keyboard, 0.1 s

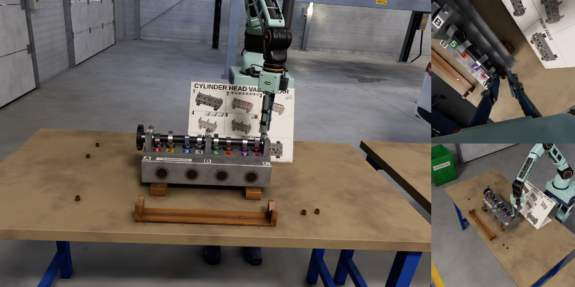R 192 382 1069, -1 100 0, 38 0 92, 22. Base. Camera 1387, 3 39 92, 100 -7 0

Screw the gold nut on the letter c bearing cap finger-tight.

> q12
